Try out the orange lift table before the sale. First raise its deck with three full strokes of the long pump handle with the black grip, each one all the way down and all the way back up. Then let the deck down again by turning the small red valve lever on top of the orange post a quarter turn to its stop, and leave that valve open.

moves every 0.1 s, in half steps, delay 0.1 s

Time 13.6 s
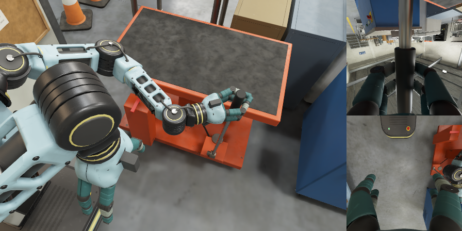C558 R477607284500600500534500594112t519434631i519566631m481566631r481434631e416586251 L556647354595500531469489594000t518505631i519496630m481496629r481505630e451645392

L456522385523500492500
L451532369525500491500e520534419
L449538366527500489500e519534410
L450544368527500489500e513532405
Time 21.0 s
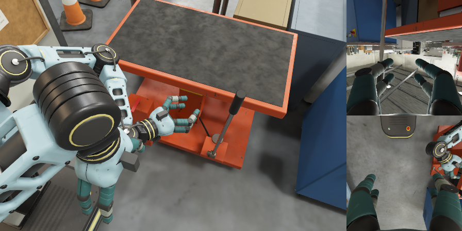C558 R477607284500600500534500594112t519434631i519566631m481566631r481434631e416586252 L511666358577520561438501579044t518530631i519470631m481470631r481530631e441657396

L402582551487472509500e388600491
L403584556488470508500e386582495
L405586556490470507500e392560497
L407586555490472507500e395546498
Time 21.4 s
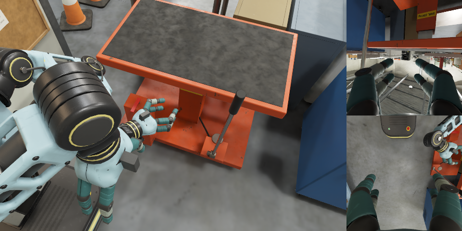C558 R477607284500600500534500594112t519434631i519566631m481566631r481434631e416586252 L494681366566529570427504568044t518530631i519470631m481470631r481530631e422672396

L409586554488472508500e386540492
L410586556488472508500e377538481
L414588558487472509500e372534470
L416588561487472509500e370528460
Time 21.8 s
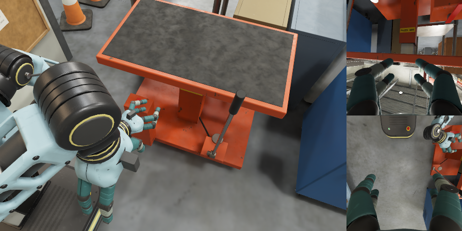C558 R477607284500600500534500594112t519434631i519566631m481566631r481434631e417586252 L479696376553537577417504555044t518530631i519470631m481470631r481530631e401678394

L418590565487470509500e375522446
L422590567485466510500e394512446
L432590567483464511500e428506457
L442584565483462511500
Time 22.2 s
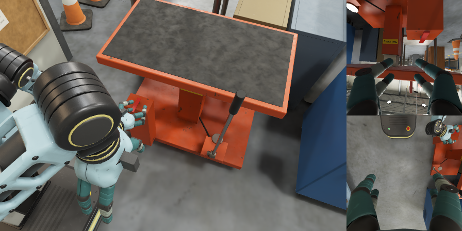C558 R477607284500600500534500594112t519434631i519566631m481566631r481434631e417586252 L466712388536547581408504539044t518530631i519470631m481470631r481530631e382680386

L463568556483466511500
L480548542485470510500
L492526524
L497510509494490502500
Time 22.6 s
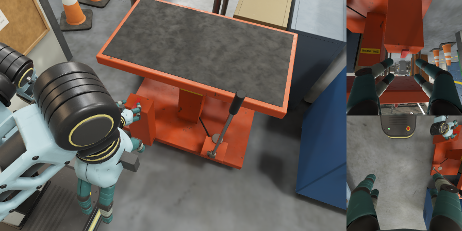C558 R477607285500600500534500594112t519434631i519566631m481566631r481434631e417586252 L459723396518555581402501521044t518530631i519470631m481470631r481530631e381681383

hold
hold
hold
L507510517
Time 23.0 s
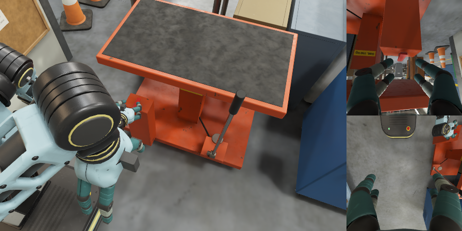C558 R477607284500600500534500594112t519434631i519566631m481566631r481434631e417586252 L459724398514558581401500517044t518530631i519470631m481470631r481530631e381682382

L515522533
L524526539
L529522529
L534512511500502500500
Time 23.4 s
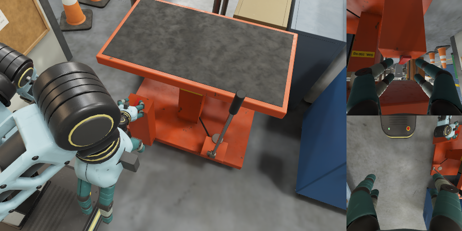C558 R477607285500600500534500594112t519434631i519566631m481566631r481434631e417586252 L463728403514557581401500517044t518530631i519470631m481470631r481530631e384682383

L537504494
L539500486
L543498485
L547498490t500492499
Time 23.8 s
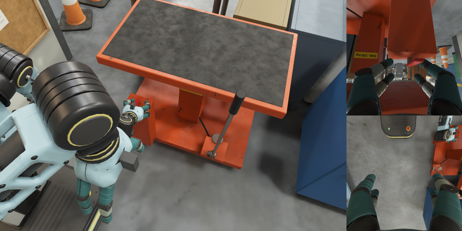C558 R477607285500600500534500594112t519434631i519566631m481566631r481434631e417586252 L469729402514557581402499517052t518538632i519470631m481470631r481530631e390684382

L550498495t500489499
L548498504t500487499
L548498511t500486499
L544498519t500486499
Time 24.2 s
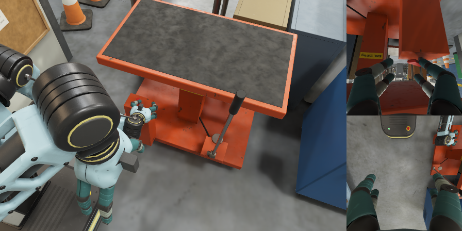C558 R477607284500600500534500594112t519434631i519566631m481566631r481434631e417586252 L477729402513558581401499517049t519535631i519470631m481470631r481530631e397685380

L539498522t500486498
L531498525t500486498
L524498525t500486498
L515496519
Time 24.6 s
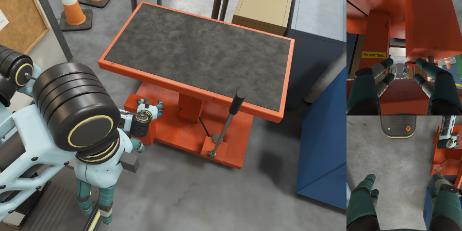C558 R477607284500600500534500594112t519434631i519566631m481566631r481434631e416586252 L483729405513558580401499517041t519527630i519470631m481470631r481530631e402685380

hold
Lt499494499
Lt499495499
Lt498495500
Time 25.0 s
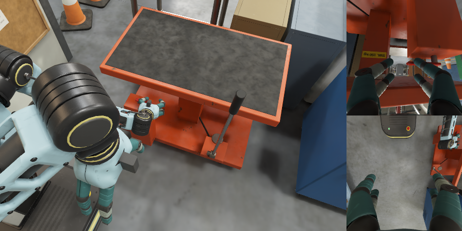C558 R477607284500600500534500594112t519434631i519566631m481566631r481434631e416586252 L483729406513558580401499517041t520527630i519470631m481470631r481530631e403684380

L503496508t498496500
L497486492
L491474475t498502500i500495500m500495499r500505500
L480462448t497517501i500483500m500483500r500517500
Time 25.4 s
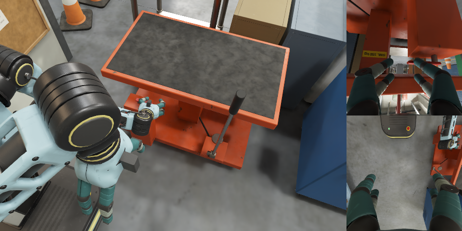C558 R477607285500600500534500594112t519434631i519566631m481566631r481434631e417586252 L483728405514558580401500517039t518525630i519470631m481470631r481530631e402685380

L471452428t499527501i500477500m500477500r500523500
L469448417t500523500m500481500
L469446417
L471454428e489512455
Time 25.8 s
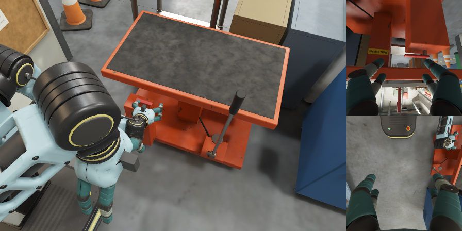C558 R477607284500600500534500594112t519434631i519566631m481566631r481434631e417586251 L478719392515558580402500518087t518551631i519449631m481449631r481551631e399686376

L475460442t501502500e487512448
L484474462e491510458
hold
L496496493
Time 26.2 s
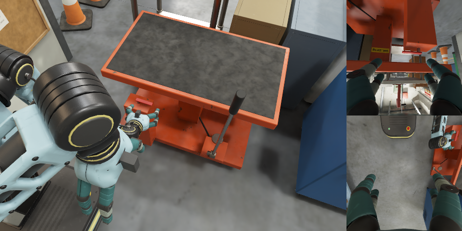C558 R477607284500600500534500594112t519434631i519566631m481566631r481434631e416586252 L475714384515558580402500518090t518553631i519447631m481447631r481553631e397687370

hold
hold
hold
hold
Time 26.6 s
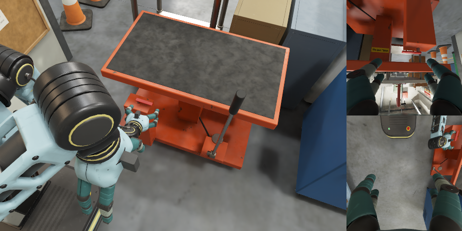C558 R477607284500600500534500594112t519434631i519566631m481566631r481434631e416586252 L475714384515557581402500518090t519553631i519447631m481447631r481553631e397688369

hold
hold
hold
hold
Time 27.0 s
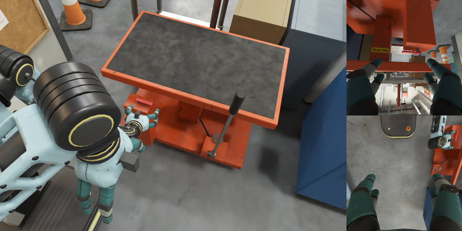C558 R477607284500600500534500594112t519434631i519566631m481566631r481434631e416586252 L475714384515557581402500518090t519553631i519447631m481447631r481553631e397688369

hold
hold
hold
hold
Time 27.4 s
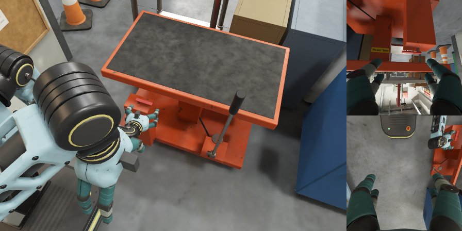C558 R477607284500600500534500594112t519434631i519566631m481566631r481434631e416586252 L475714384515557581402500518090t519553631i519447631m481447631r481553631e397688369

done
